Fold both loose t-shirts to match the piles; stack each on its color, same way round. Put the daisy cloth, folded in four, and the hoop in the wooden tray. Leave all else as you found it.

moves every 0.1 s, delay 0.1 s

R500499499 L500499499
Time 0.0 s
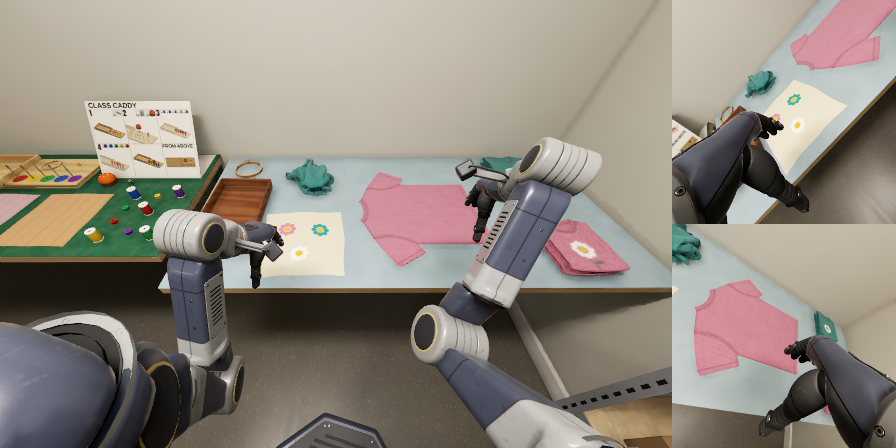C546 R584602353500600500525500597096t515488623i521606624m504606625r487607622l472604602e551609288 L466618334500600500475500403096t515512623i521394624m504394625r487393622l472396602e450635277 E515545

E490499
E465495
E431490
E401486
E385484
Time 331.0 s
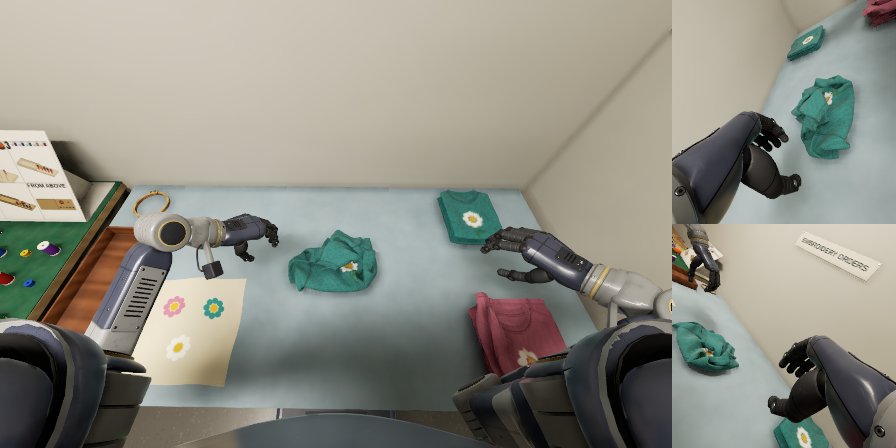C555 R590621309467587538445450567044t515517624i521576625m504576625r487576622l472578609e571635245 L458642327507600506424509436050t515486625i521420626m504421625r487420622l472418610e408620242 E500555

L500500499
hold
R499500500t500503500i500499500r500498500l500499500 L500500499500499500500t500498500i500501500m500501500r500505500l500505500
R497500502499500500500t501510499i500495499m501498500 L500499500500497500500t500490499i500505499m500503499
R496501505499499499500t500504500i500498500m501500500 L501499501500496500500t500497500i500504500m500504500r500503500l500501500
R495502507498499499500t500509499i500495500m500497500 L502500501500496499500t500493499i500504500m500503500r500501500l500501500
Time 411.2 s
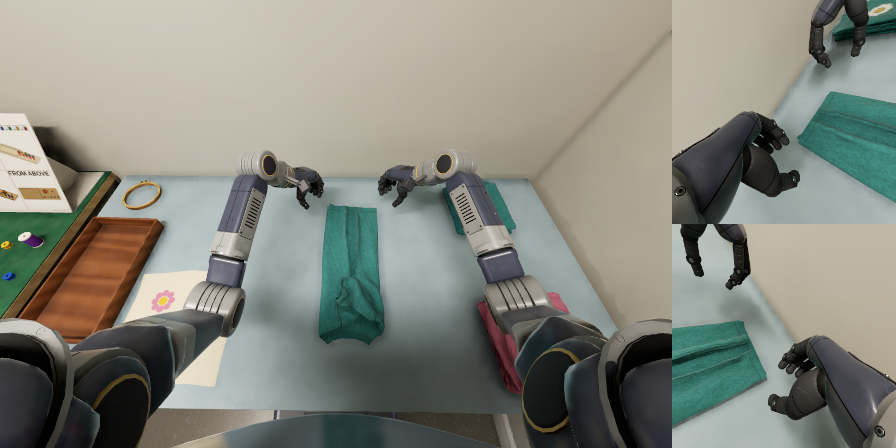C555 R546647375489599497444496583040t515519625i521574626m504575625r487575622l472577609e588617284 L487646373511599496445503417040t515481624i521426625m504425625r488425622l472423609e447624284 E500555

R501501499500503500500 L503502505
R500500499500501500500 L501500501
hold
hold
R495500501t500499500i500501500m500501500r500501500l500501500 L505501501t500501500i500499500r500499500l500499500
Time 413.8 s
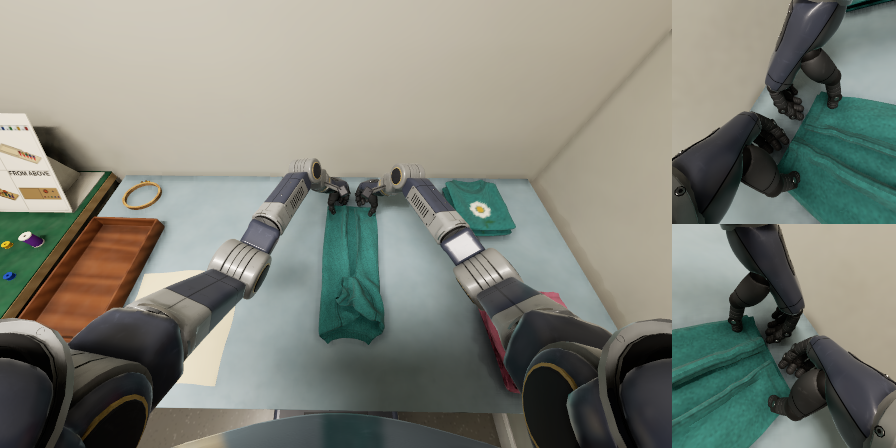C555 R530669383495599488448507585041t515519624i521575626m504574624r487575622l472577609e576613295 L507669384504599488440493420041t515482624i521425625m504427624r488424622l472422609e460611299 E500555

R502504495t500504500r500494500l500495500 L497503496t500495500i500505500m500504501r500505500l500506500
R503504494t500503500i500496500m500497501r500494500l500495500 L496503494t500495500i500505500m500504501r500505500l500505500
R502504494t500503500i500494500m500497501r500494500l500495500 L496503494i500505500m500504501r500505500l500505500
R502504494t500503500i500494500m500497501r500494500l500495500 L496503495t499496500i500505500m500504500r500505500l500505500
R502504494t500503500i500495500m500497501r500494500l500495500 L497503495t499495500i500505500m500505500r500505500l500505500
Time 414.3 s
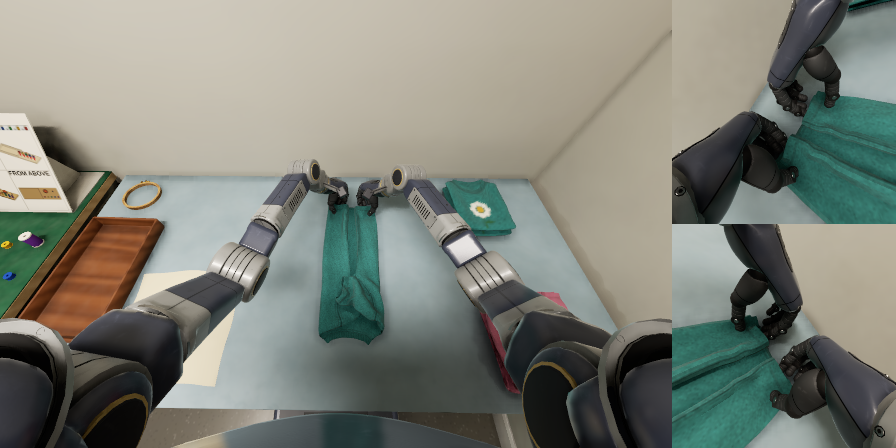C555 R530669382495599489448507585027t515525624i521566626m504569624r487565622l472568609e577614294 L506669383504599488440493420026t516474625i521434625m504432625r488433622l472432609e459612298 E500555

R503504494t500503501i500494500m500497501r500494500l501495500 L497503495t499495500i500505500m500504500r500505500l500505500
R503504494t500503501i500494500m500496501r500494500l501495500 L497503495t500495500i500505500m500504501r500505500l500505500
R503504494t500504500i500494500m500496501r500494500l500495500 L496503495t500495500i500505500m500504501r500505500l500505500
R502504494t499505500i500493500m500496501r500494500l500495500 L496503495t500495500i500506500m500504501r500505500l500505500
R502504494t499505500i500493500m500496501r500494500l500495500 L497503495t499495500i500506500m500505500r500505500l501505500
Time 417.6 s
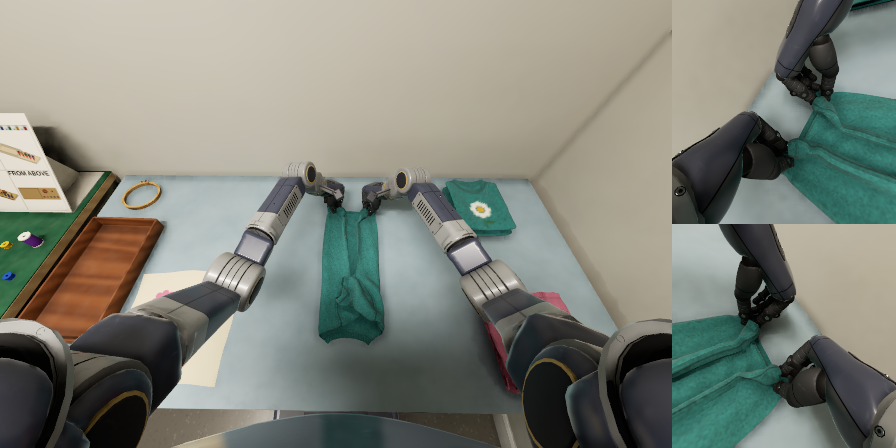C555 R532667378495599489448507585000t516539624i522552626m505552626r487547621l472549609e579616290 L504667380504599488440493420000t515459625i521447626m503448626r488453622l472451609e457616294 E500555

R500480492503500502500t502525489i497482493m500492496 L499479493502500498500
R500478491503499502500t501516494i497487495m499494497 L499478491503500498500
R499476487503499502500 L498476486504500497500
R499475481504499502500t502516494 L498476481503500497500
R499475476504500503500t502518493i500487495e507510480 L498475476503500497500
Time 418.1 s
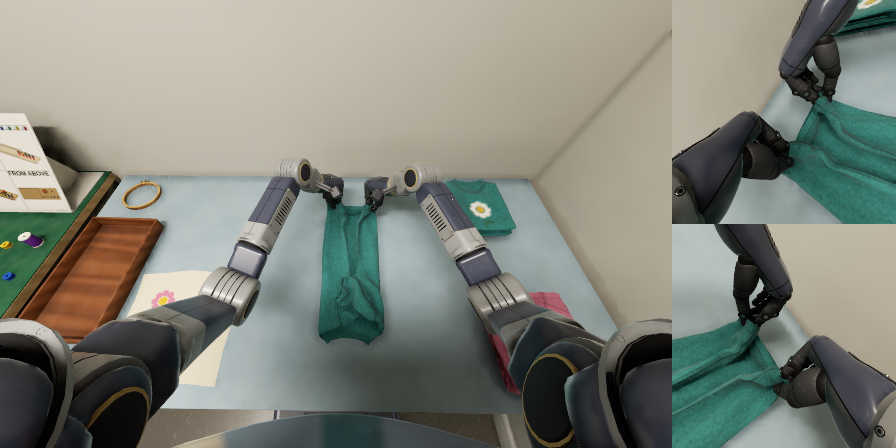C555 R532656373491599494448500585000t514538624i520551626m503552626r487547621l472549609e582618285 L504655375509599494440500420000t515459625i521447626m503448626r488453622l472451609e454620289 E500555

R499476472504500503500t503521492i500486494m501493497e506510478 L499475471504500497500
R499479469504499503500t503524490i500484493m501492496 L498478468504500497500
R499481467504499502500t503527488i499482492m501492496 L498481467503500497500
R499484466504499502500t504529486i500480491m501491495 L498484466503500497500
R499487465503499502500t506532484i502478490m501490495 L498486464503500497500
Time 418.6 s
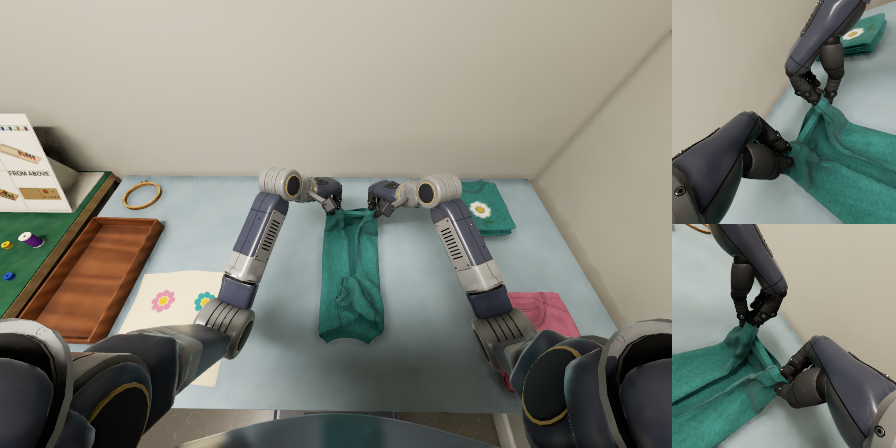C555 R532644358486599503447490584000t514539624i519552626m503551626r487547621l472549609e583626272 L503643359514599501441510420000t515459625i521447626m503448626r488453622l472451609e452628276 E500555

R498489464503499502500i498478490 L498489463503500497500
R498491466503499502500 L498491466503500498500
R499495479 L499495478502500499500
R500499493500500501500
R500501500t503529487i497480491m502492496
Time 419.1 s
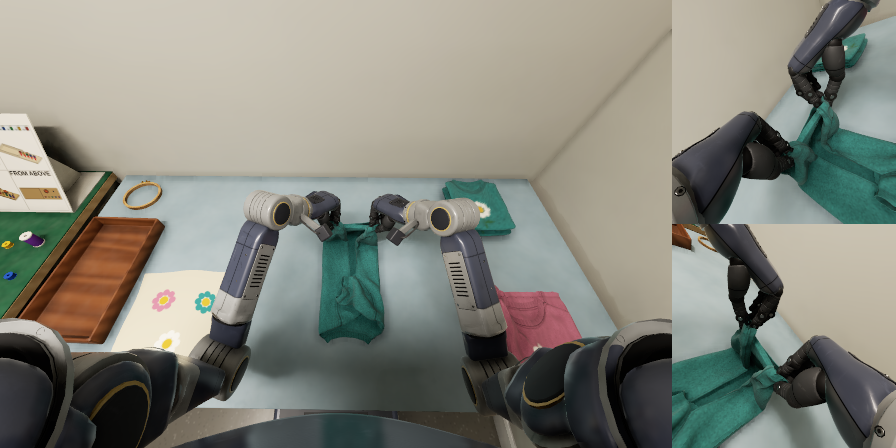C555 R532640344483598508447484583000t515539624i522552626m503551625r487547621l472549609e576633256 L503639345518598507442517420000t515459625i521447626m503448626r488453622l472451609e451634262 E500555

Rt502521492i498484494m502494497 L500500501
Rt501515495i498488495m501496498
Rt500516494m500495497
R500498498 L499499498
R500499498 L499499498
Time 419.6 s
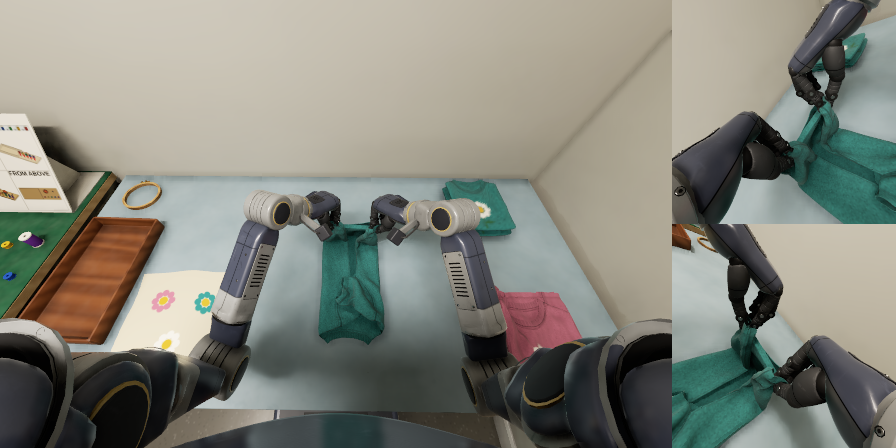C555 R532640343482598508447484583000t514538625i522550625m503551626r487547621l472549609e575633255 L503639345518598507442516420000t515459625i521447626m503448626r488453622l472451609e451634261 E500555

hold
Ri499489496
hold
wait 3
Re493502501
Re486503501
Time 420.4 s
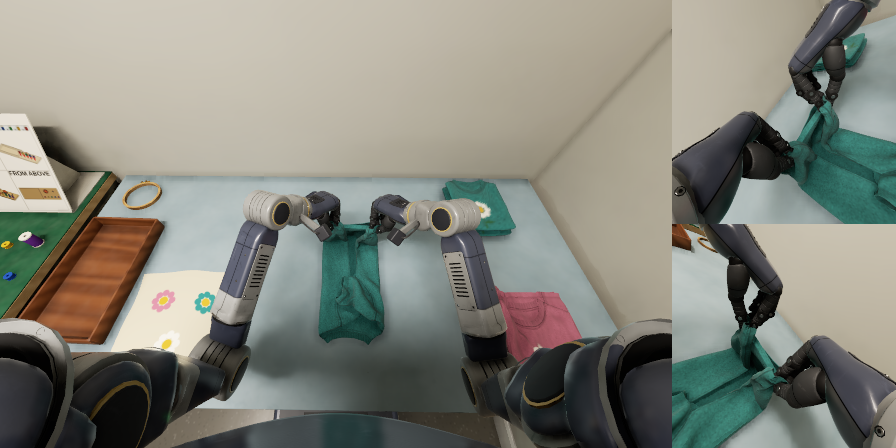C555 R532640343482598508447484583000t515538624i523550626m503551626r487547621l472549609e575633255 L503639344518598507442516420000t515459625i521447626m503448626r488453622l472451609e451634261 E500555

Re485503500
Re487502500
Re488502500
Re488501501
Re489501501
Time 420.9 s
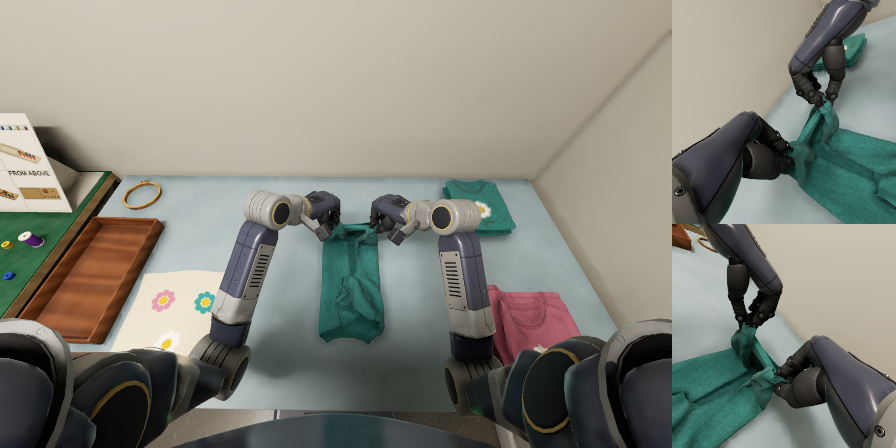C555 R532640343482598508447484583000t515538624i523550626m503551626r487547621l472549609e568634254 L503639344518598507442516420000t515459625i521447626m503448626r488453622l472451609e451634261 E500555

R500498492501500500500 L499499492
R499496477502500501500 L499496477502500498500
R499496466503500502500 L499495465504499497500
R499497461504499502500 L498497460504499497500
R499499461504499502500 L498500460503500498500
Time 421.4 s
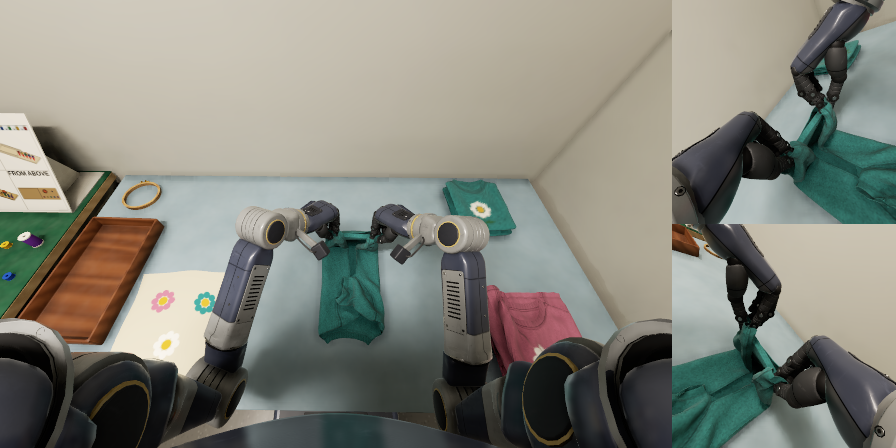C555 R531638333480597511447480582000t515538624i523550626m503551626r487547621l472549609e561636245 L502637334521597510443521421000t515459625i521447626m503448626r488453622l472451609e451635252 E500555

R499502463504499502500t502519493i497488495 L498503462503500498500
R499504464503499502500t502518494 L499504463503500497500
R499505464503499502500t502517494i498488495 L499505462503500497500
R499507463504500503500e474476450 L498507462504500498500
R499509463504500503500e480471448 L498510463504500497500
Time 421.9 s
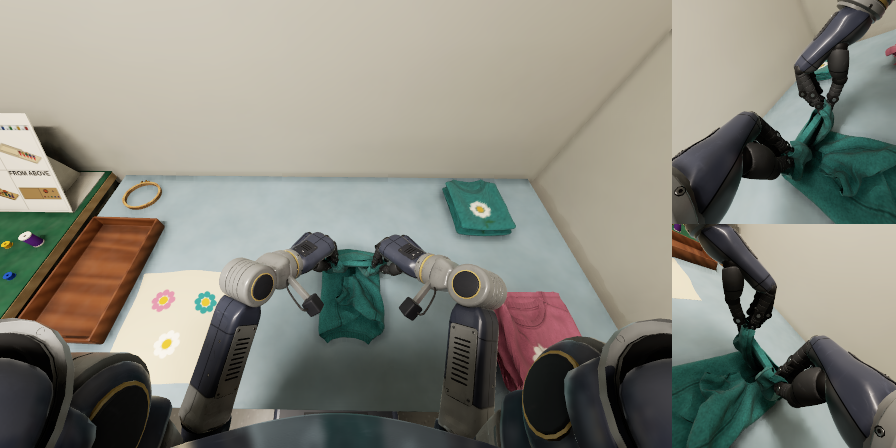C555 R531640314476595518447471580000t515539624i522551626m503551626r487547621l472549609e546630219 L502639314525595517444528422000t515459625i521447626m503448626r488453622l472451609e452633224 E500555

R499509470503499502500e491474459 L499510470503500498500
R500506485 L500505485502500499500
R500502497500500500500 L500502497
hold
R500500501 L500500501499500500500
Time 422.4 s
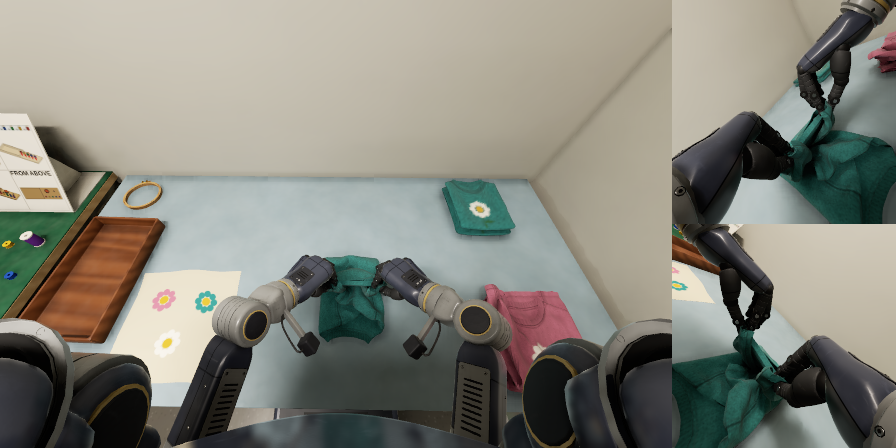C555 R531643304473594522447467578000t515539624i523551626m503551626r487547621l472549609e541621203 L502642305528594521445533423000t515459625i521447626m503448626r488453622l472451609e450624205 E500555

hold
hold
L500500499
R500500500
R500501501
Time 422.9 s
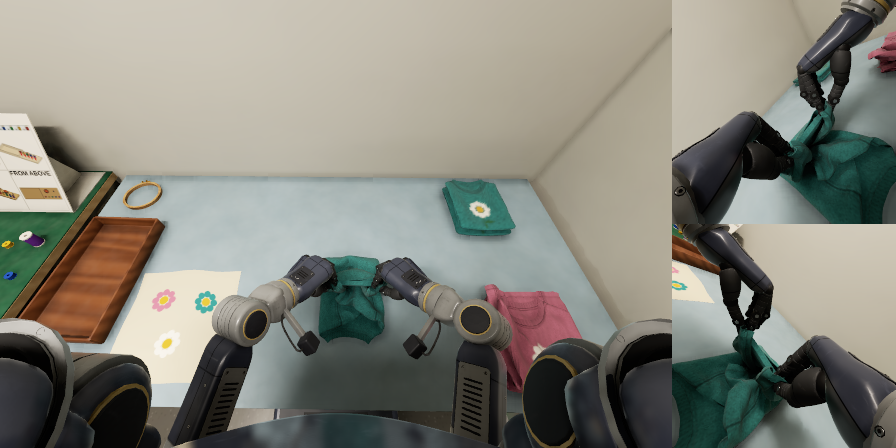C555 R531643304473594521447467578000t515539624i523551626m503551626r487547621l472549609e541621203 L502642305528594520445533423000t515459625i521447626m503448626r488453622l472451609e451625205 E500555

hold
hold
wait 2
R499507487502500502500e503486480 L500507486502500499500e499484477
R499515474504499503500e502471464 L499515473504500497500
R500519469504499503500e497468464 L499519468505499496500
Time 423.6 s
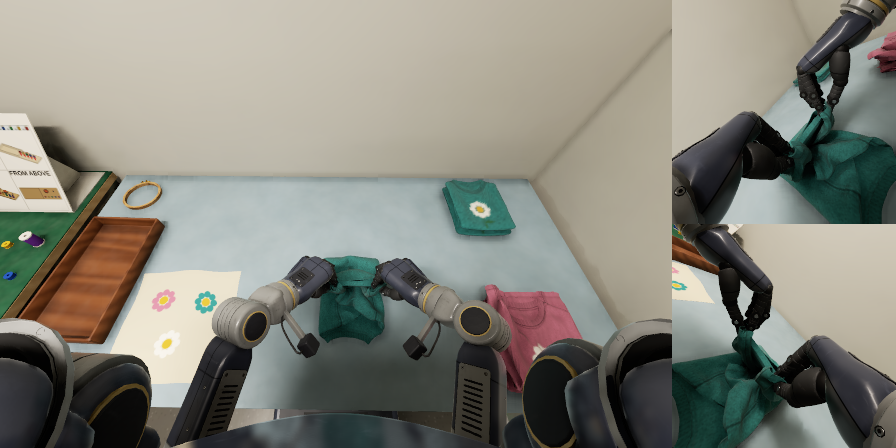C555 R530645302472593522448466578000t515539624i523551626m503551626r487547621l472549609e541619199 L502644302528594521445534423000t515459625i521447626m503448626r488453622l472451609e450622201 E500555

R500520473504500502500 L499521472505499497500
R500521481504500502500 L499521481504500498500
R500521488504500502500 L499521488503500498500
R500519492503499502500 L499519492503500497500
R501517494503499502500 L499517494503500498500
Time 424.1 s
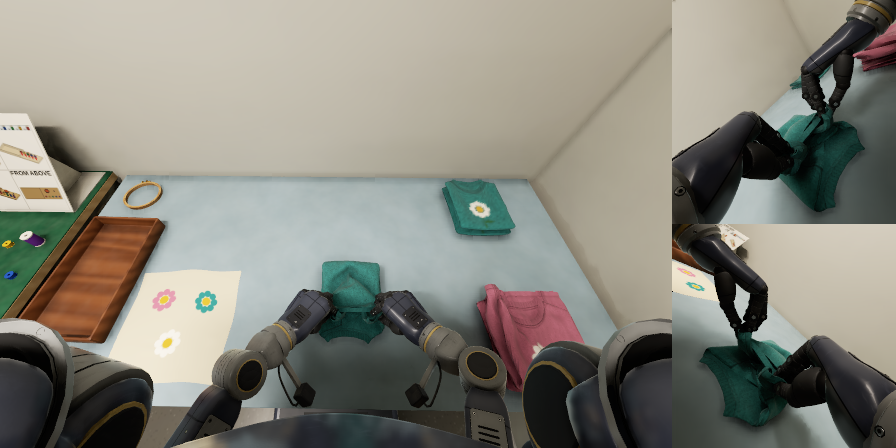C555 R530655291467590529449457574000t515539624i523551626m503551626r487547621l472549609e540606188 L501654291533590529448543426000t515458625i521447626m503448626r488453622l472451609e437609189 E500555

R500514496 L500515495502499499500
R500511498502500501500 L500512497502499499500
R500506499501500501500 L501507498
L500502500
hold
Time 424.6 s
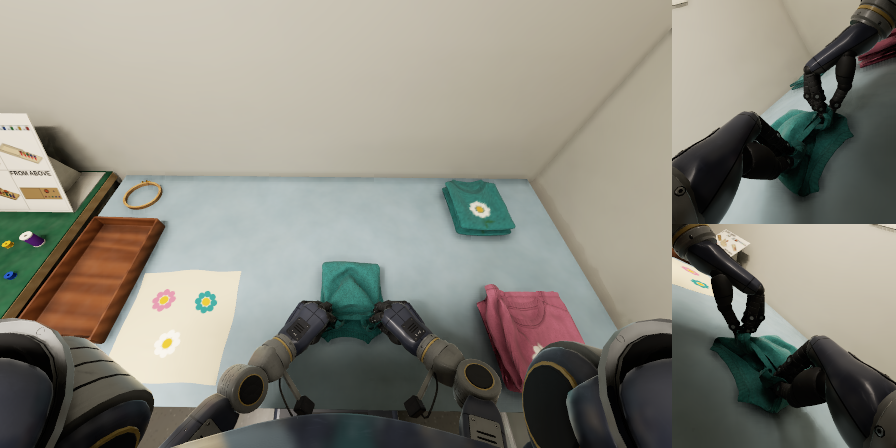C555 R530662289465588533450453572000t515539624i522551626m503551626r487547621l472549609e541606188 L501661289535588533450547428000t515458625i521447626m503448626r488453622l472451609e426609194 E500555

hold
hold
hold
L501500501
L501501502
hold
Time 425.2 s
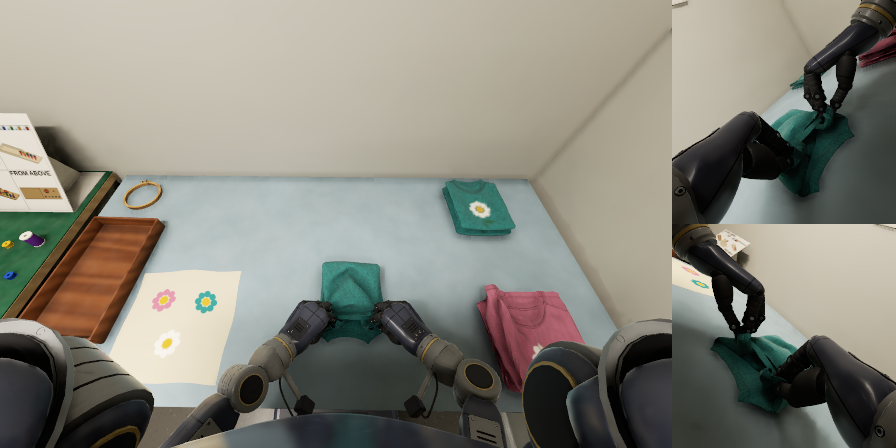C555 R530662289465588532450453572000t515539624i522551626m503551626r487547621l472549609e541606187 L501661289535588533450547428000t515458625i521447626m503448626r488453622l472451609e426609194 E500555

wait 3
R501501499 L500500499
R502501497 L499501497
R502501496 L498502495
R502501495 L498502494
R503502495 L498502494
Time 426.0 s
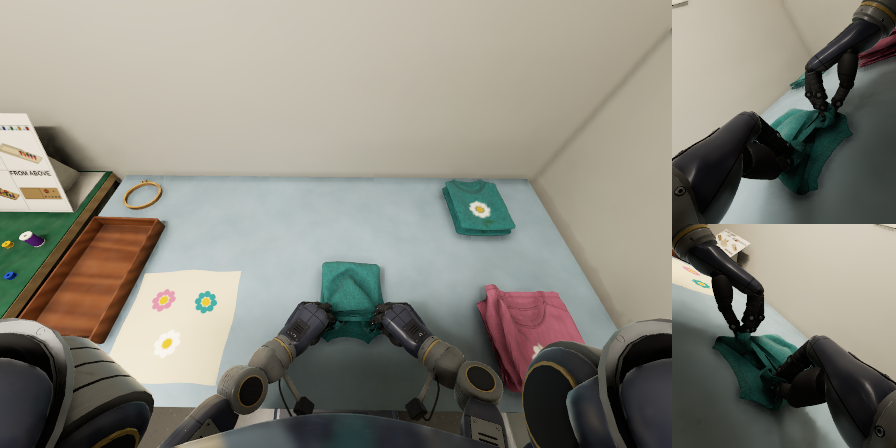C555 R531662288465588532450453572000t515539624i523551626m503551626r487547621l472549609e540605187 L501662288535588533450547428000t515458625i521447626m503448626r488453622l472451609e424608194 E500555

R503502495 L498502495
R502501496 L498502496
R502501497 L498502496
hold
hold
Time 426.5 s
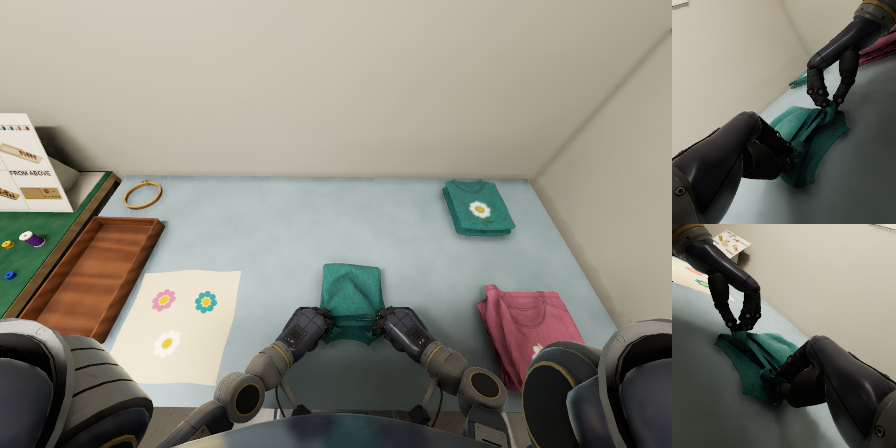C555 R532663286465588532450453572000t515539624i522551626m503551626r487547621l472549609e540604186 L500663285535588533450547428000t515458625i521447627m503448626r488453622l472451609e421606195 E500555

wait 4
R501500501
hold
hold
hold
R500499499499500500500t501513495i498491496m501497498r500503501l500502500 L500499500499500500500t504471486i498519492m501507496r499497500l499498501
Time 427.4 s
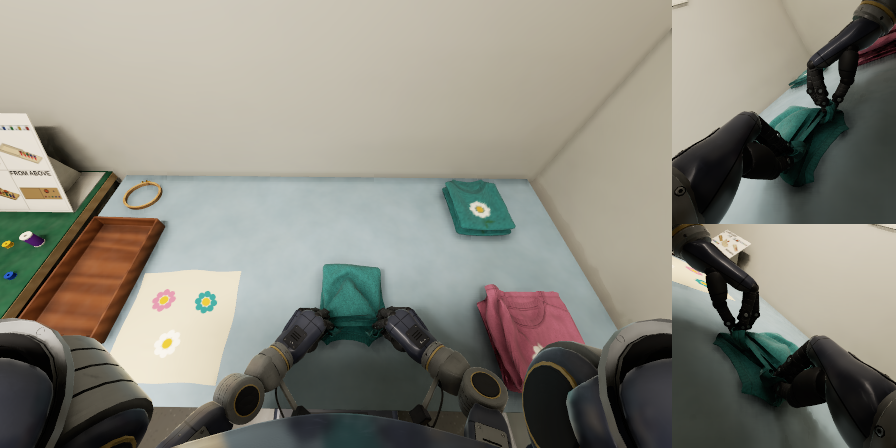C555 R532663286465588532450453572000t515539624i523551626m503551626r487547621l472549609e540604186 L500663285535588533450547428000t515458625i521447627m503448626r488453622l472451609e420606195 E500555

R501498499498500499500t501499499i499504500m501508500r500508501l498510502 L500498499498500501500t502491495i500502498m501495499r499489501l498489502
R501497499498500498500t500484500i500517501m501520500r498524501l499522501 L500497498497500502500t500516500i499484500m501480501r499479501l499478501
R501496498497500498500t500479501i499523500m500523501r499525500l500524500 L499496499497500502500t500525500i499479499m500477500r500478500l501475499
R501496498496500498500t500481501i499519499m500516500r501518499l502515499 L500496499497500502500t500526501i499480499m500483500r501486499
R501497499496500497500t500491500r502508499l502508499 L500496498496500503500t500513500r501491499l502492499
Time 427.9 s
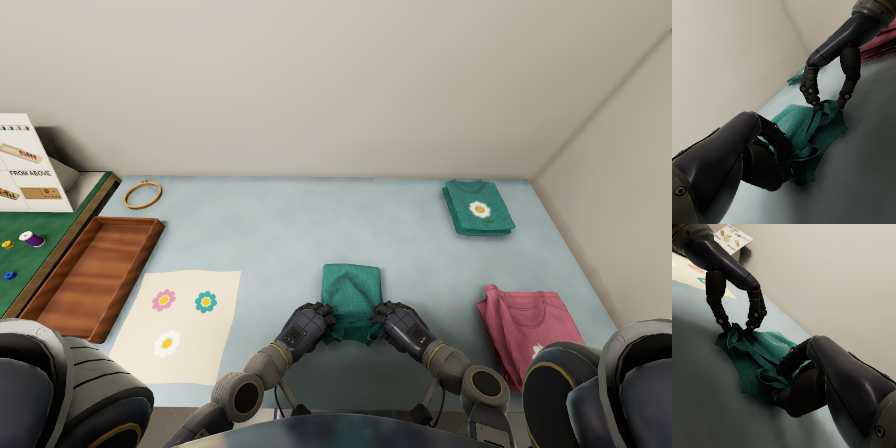C555 R532662285467590529448457574034t515523625i522571626m504573626r486572622l471573610e540603186 L499662285533590529449543426032t515475625i521430626m504427626r487431622l471426610e426605190 E500555

R501497499l501504499 L499497498i500496500r501494499l501497499
R501497499498500498500 L499497499497500502500r500496500
R502493499497500498500 L499493500497501502500i500501500l500499500
R503487501497500498500 L497487501497500502500t500499500i500501500
R505482502496500498500 L496481502497500502500e522496492
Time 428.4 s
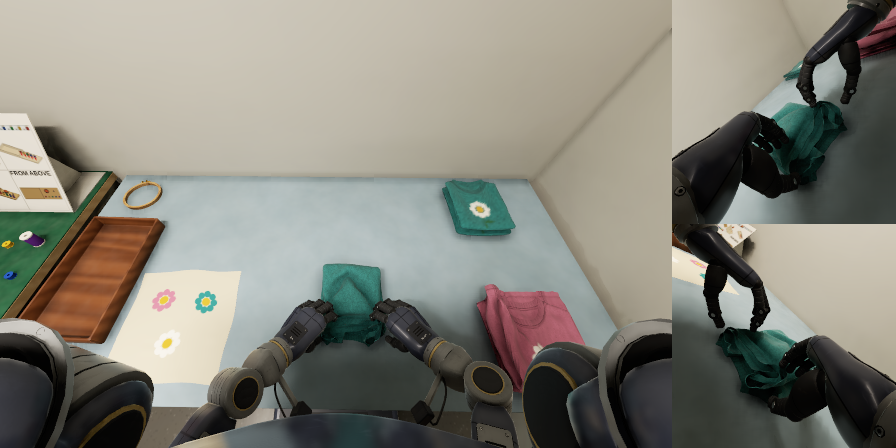C555 R533659284471593524447464576044t515517624i521576625m504576626r488576621l472579609e541602185 L499659284529593523447536424045t515483624i521424625m504423625r487423622l473421609e436604185 E500555

R507478503495500497500 L494477504496500503500e526498494
R510477506495500497500 L491477506495500503500e525503499
R512479511495500496500 L489478510494500504500
R514482518495500496500 L486481518494500504500
R515484525495500497500 L484484525495500503500
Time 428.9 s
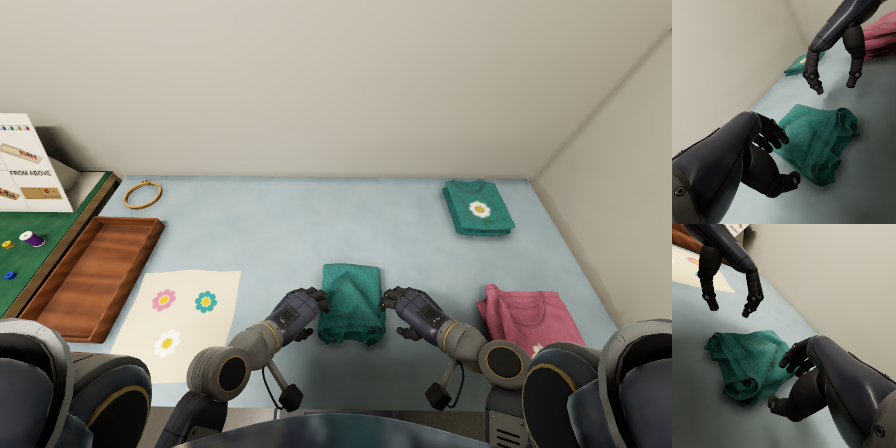C555 R538648288477596515445474579044t515517625i521576625m504576626r488576621l472579609e543607188 L494647287523596515445526421044t515482624i521424626m504423625r487423622l473421609e449605184 E500555

R515486532495500497500 L484487532496500503500
R514488536496499497500 L486489536496500503500
R511491537496500497500 L489491538495500503500
R508494537496500497500 L492494537495500503500
R504497535496500498500 L496497536496500503500
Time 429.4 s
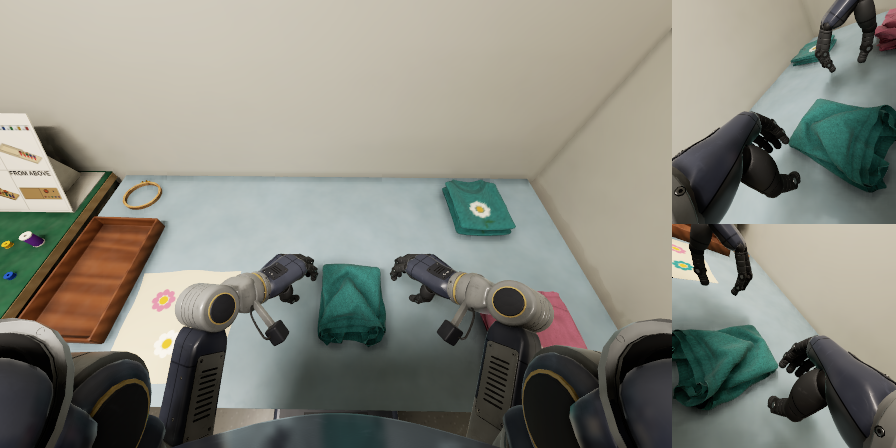C555 R546642305482598507444484581044t515517625i521576625m504576626r488576621l472579609e552629214 L486641305518598507444516419044t515482624i521424626m504423625r487423622l473421609e454627209 E500555

R500499533496500498500 L499499534496500503500
R499501533497500497500 L501500533496501503500
R500502533497500497500 L501501533497501502500
R500503529497500498500 L500503530498500502500
R499503524498500498500 L500504524498499502500
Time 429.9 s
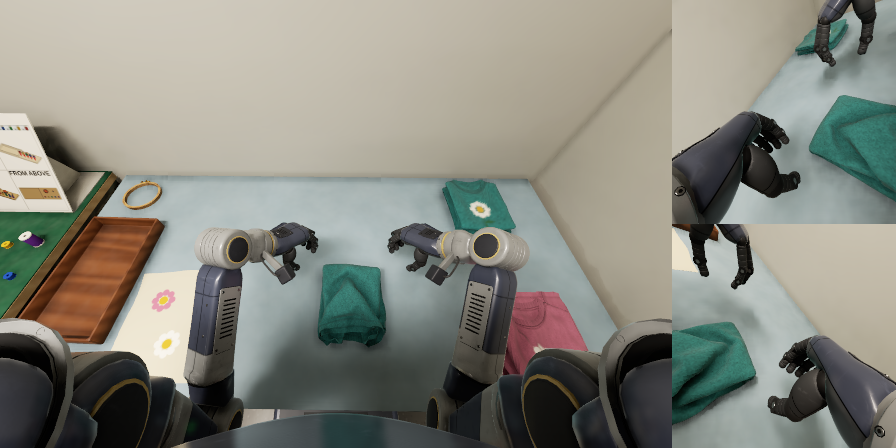C555 R546642323487599499443493582044t515517625i521576625m504576626r488576621l472579609e557636240 L485642323513599500443507418044t515482624i521424626m504423625r487423622l473421609e453636239 E500555

R500503518499500498500 L501503518498500502500
R500502512499500499500 L500502513499500501500
R500501506 L500501507
hold
hold
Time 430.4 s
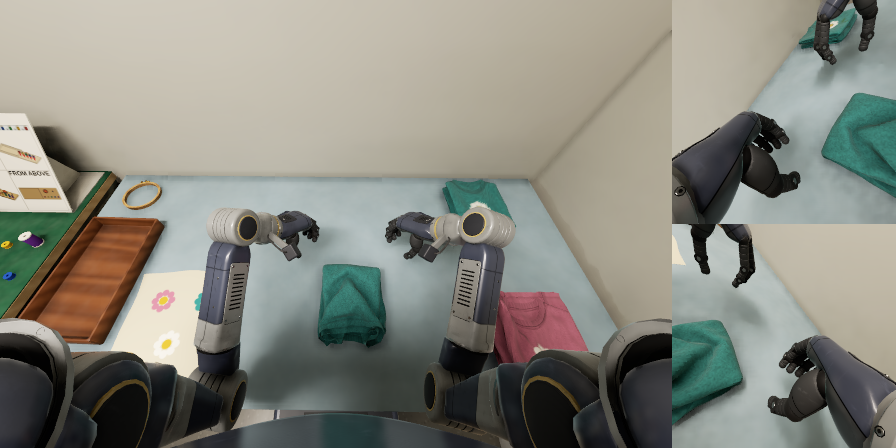C555 R546644331489599496443496582044t515517625i521576625m504576626r488576621l472579609e558635250 L485643331511599497443504418044t515482624i521424626m504423625r487423622l473421609e452635249 E500555

hold
hold
hold
L499500498
hold
R499499498
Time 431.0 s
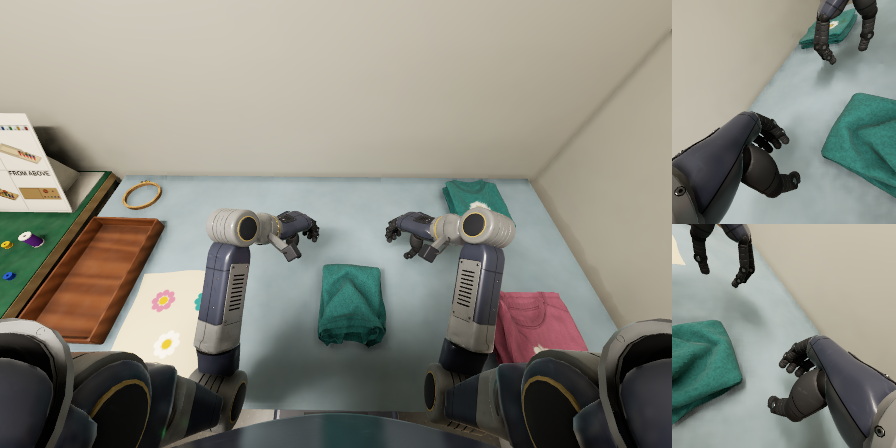C555 R546644331489599497443496582044t515517625i521576625m504576626r488576621l472579609e558635250 L485643331511599497443504418044t515482624i521424626m504423625r487423622l473421609e452636249 E500555

hold
hold
R496500498499501500500t500499500i500501500m500501500r500501500l500501500 L504500499499500500500t500502500i500498500m500498500r500498500l500498500
R492501497499503500500 L510501498498501500500
R488503496498504499500r500501500 L515503498498502501500m500499500
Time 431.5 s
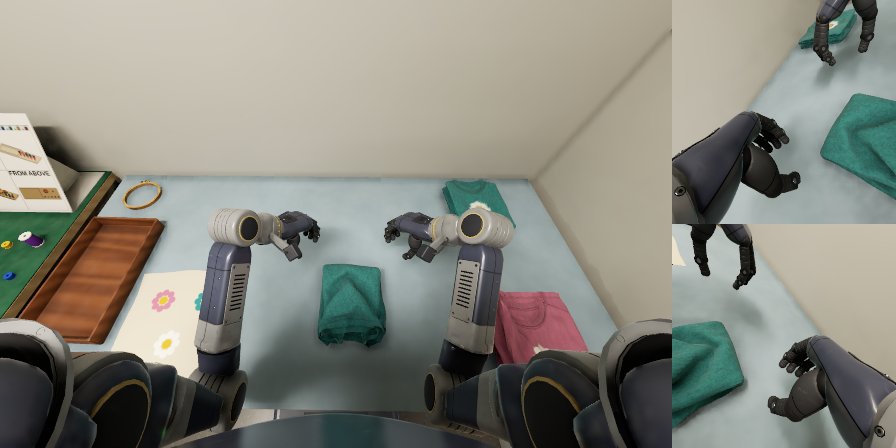C555 R545644330489599496444497583045t515517624i521577625m504577626r488577621l472579609e558636250 L486644331511599496443503418046t515483624i521423626m504422626r487422622l473420609e452636249 E500555

R485505495497504499500 L518505497497502501500
R483507495496506500500 L521507497496502501500
R482510495495507500500 L522509497496502501500
R482512495495507500500 L520511498496503501500
R484513495495507500500 L518513498495503500500
